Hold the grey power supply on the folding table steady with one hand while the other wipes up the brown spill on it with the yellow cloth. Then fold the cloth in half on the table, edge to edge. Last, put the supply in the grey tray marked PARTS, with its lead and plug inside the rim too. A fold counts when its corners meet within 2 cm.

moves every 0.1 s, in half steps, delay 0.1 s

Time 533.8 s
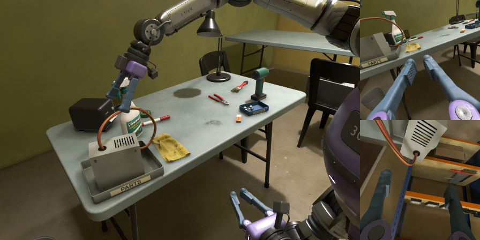C529 R451566400451581469554501416100e547497449 L530619362465497594594500535013e598593252

R500502498
R502502500500500500460
R513516509500498500460
R524534520500498500460
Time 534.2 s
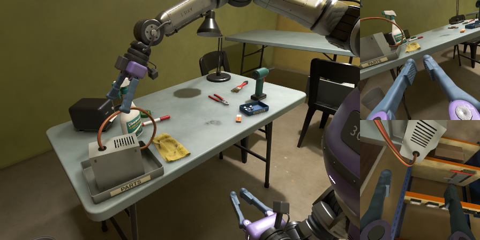C529 R451567400451581469554501416100e547497449 L530619362465497594594500535013e598593252

R537552530500498500460
R544562536500496500460
R546570538500494498460
R542576534498494498460
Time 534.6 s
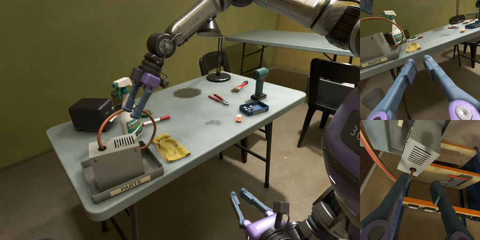C529 R459579407452581468556501417028e550498456 L530619362465497594594500535013e598593252

R531580527
R518580520
R505582512e484550504
R497582506e482556498
